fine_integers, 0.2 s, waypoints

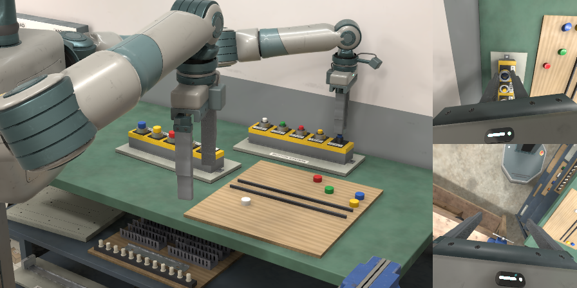R 495 -165 311, 0 0 -100, 0 100 0, 128. L 664 656 106, -1 0 -100, -13 -99 0, 32. Base. Camera 807 -1221 820, -24 89 -38, 97 25 0
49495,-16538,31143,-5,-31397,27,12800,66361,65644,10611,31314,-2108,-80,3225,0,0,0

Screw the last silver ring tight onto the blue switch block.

49486,-16556,31133,-5,-31408,8,12800,66345,65621,10573,31350,-2070,-76,0,-1,-8,-5
